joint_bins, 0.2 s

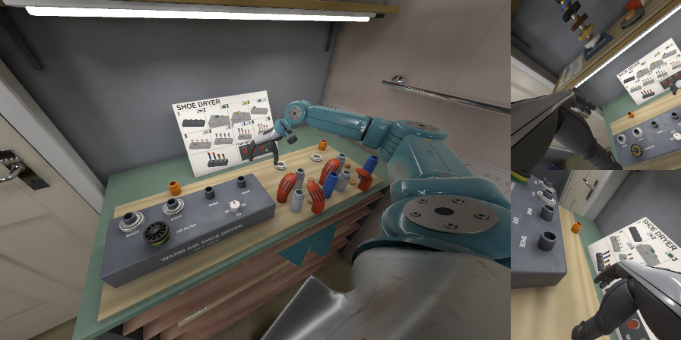R joints 67 78 -58 91 96 -56 -20, 519 -435 99, -1 1 -100, 88 48 0, 84, tips 15 -3 124, 22 96 126, 4 96 126. L joints 155 -13 -76 42 -84 110 -121, 402 -79 548, 0 0 -100, -100 0 0, 96, tips 15 12 123, 21 -106 124, 4 -106 125. Torso joints 279. Base. Camera 143 -57 493, 57 -51 -64, -67 -74 0

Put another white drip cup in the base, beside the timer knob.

119 131 131 102 146 132 96 223 128 128 128 128 128 128 128 128 128 128 128 128 128 128 128 128 255 128 128 128 128 128 128 128 128 128 128 128 128 128
